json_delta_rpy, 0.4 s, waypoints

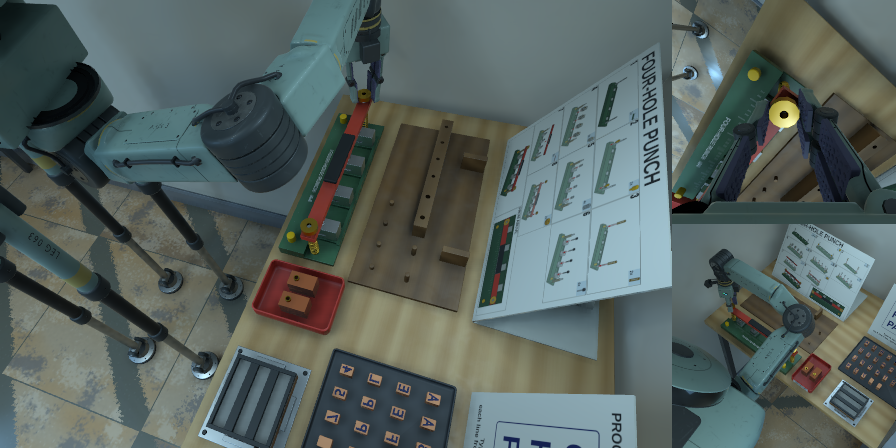R 625 282 114, 0 0 -100, 88 47 0, 28. Base. Camera 729 -376 687, -15 50 -85, 98 18 -7

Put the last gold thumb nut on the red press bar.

{"arm": {"position": {"x": 0.3, "y": -1.2, "z": -2.1}, "rotation": {"roll": 0.0, "pitch": 0.1, "yaw": -51.8}, "grip": 0.08}, "base": {"forward": 0.0, "left": -0.2, "turn_left": 0.0}}
